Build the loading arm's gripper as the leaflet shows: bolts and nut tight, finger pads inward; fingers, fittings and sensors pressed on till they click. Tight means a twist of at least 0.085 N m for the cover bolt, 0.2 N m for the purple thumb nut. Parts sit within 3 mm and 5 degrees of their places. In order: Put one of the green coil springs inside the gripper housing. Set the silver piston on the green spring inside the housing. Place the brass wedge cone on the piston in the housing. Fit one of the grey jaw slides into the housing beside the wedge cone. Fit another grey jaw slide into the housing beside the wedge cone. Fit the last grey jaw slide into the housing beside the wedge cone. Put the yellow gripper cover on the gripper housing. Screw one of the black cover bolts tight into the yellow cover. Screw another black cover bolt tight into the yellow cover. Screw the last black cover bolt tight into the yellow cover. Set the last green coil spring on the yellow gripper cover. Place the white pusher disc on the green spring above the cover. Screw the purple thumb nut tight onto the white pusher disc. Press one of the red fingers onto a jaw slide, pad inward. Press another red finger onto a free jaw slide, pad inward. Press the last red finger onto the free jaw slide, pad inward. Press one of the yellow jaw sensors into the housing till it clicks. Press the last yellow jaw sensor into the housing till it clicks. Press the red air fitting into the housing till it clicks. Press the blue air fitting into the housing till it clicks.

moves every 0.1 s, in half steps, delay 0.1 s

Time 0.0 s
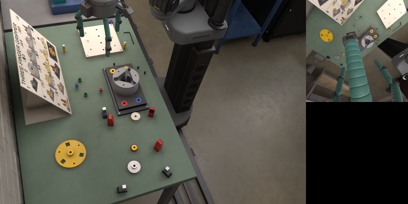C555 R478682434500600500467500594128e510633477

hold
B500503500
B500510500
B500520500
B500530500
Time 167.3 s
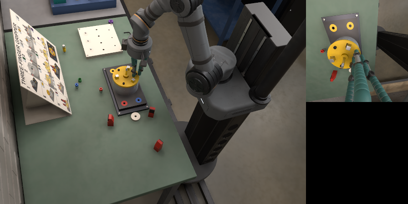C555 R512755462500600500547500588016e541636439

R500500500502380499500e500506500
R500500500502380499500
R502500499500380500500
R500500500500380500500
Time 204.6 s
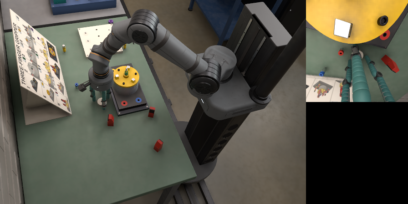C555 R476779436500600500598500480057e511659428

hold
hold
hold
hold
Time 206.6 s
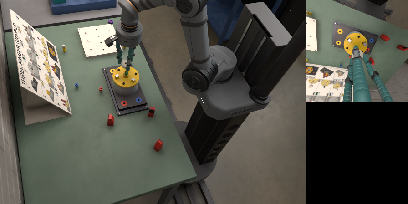C555 R501736458500600499598500480040e543630433

R500510500
hold
hold
hold
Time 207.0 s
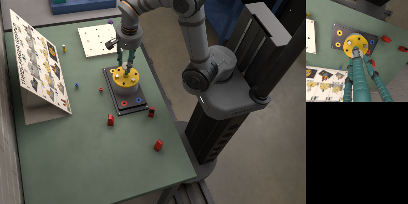C555 R501739458500600500598500480040e541631433

hold
R500506500
R500514500
R500522500
R500526500
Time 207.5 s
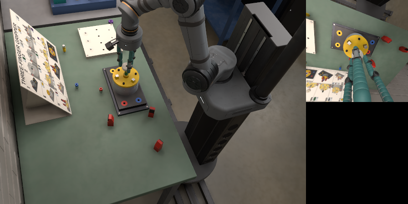C555 R501741458500600500598500480040e540632434

R500528500
R500524500
hold
R500504500
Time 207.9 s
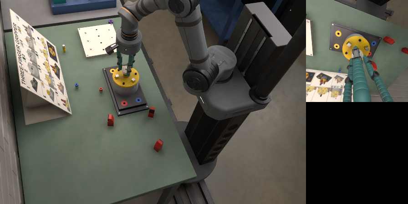C555 R501747458500600500598500480040e538633435

hold
hold
R500502500500500500515
R500502500500500500508
hold
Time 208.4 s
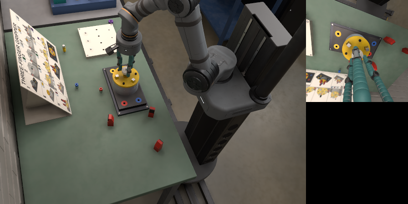C555 R501747458500600500598500480042e538633435

hold
R500492500
R498482501
R498466501
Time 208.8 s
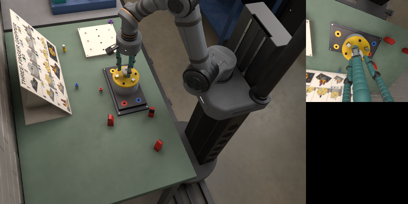C555 R501746458500600500598500480048e538633435

R500448500
R500446500
R500460500
R500476500
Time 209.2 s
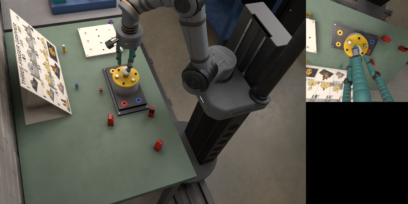C555 R501737458500600500598500480048e543630433

hold
hold
hold
B500496500
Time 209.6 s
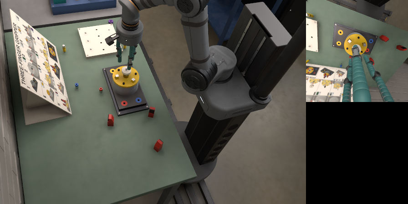C555 R501734458500600500598500480048e544630432

B500484500
B500468500
B500454501
B500449501
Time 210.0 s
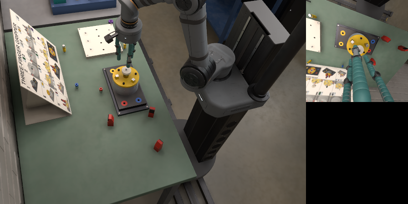C555 R499734464500600501598500480048e542630438

B500452500
B500462500
B500478500
hold
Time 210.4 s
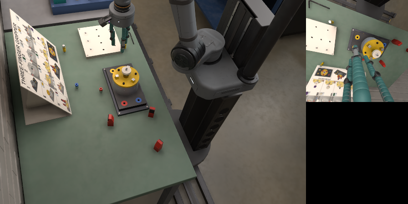C555 R492734484500600500598500480048e535630457

hold
hold
hold
hold
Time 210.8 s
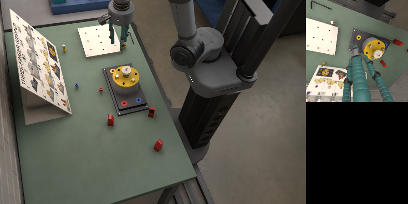C555 R492734484500600500598500480048e534630458

hold
hold
R499492505500498500500
R496488521500494500494
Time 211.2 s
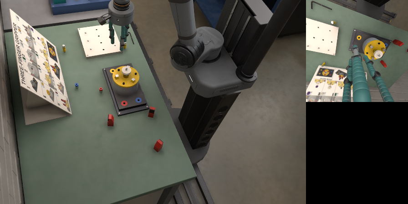C555 R492734485500600500598500480048e534630459

R491504550500488500500
R483528576500480500500
R479544600500472500500
R477550615500468500500
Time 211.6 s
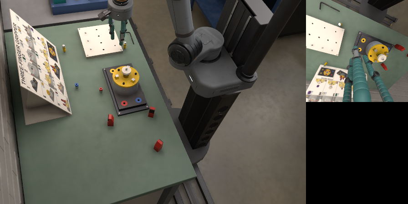C555 R490735495500600500599500490042e530631465

R478552621501468502500
R478552621501468502500
R477552620501468502500
R474552619501466502500
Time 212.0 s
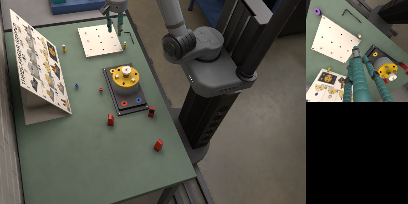C555 R485746520501600499599499514042e518639486

R474552619502466503500
R477552620502468503500
R477552620502468503500
R476552618502468503500
